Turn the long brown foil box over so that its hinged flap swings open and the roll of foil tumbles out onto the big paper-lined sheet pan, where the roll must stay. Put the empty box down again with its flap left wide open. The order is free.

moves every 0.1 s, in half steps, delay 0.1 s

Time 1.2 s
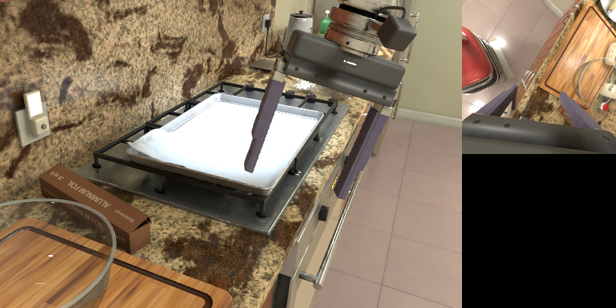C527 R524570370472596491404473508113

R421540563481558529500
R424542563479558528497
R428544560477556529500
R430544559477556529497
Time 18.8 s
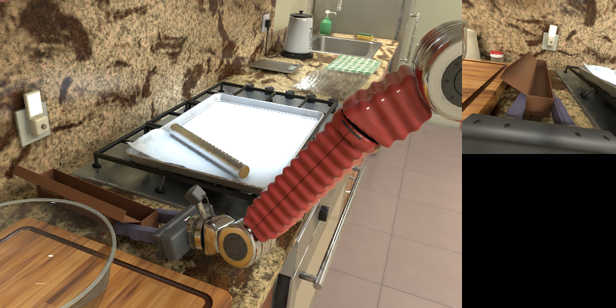C527 R455630428417526550551500586049

hold
R503500499498500499500
hold
hold
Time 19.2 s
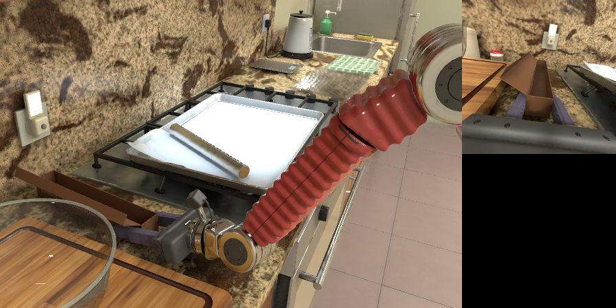C527 R455631428417525550551500586049

R500500500499500497511
hold
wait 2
R500498500
hold
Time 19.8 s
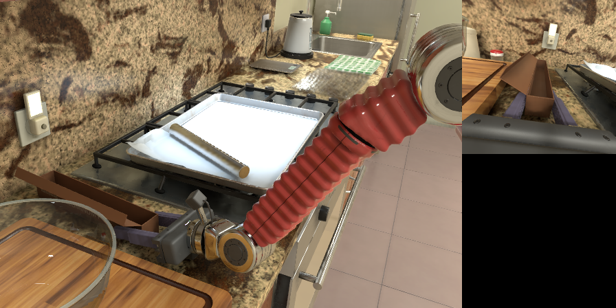C527 R455632428417526550551500586058

hold
hold
R506496496500500500518
R513494493
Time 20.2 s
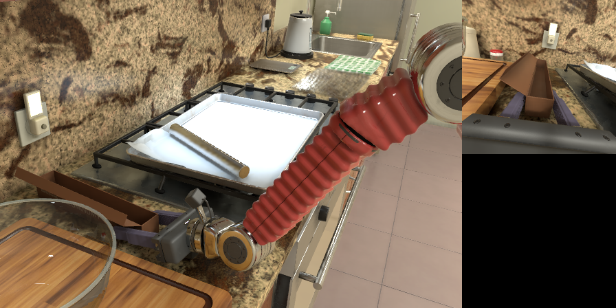C527 R455631428417526549551500586060

R521490486
R530488481
R538486479
R541484476
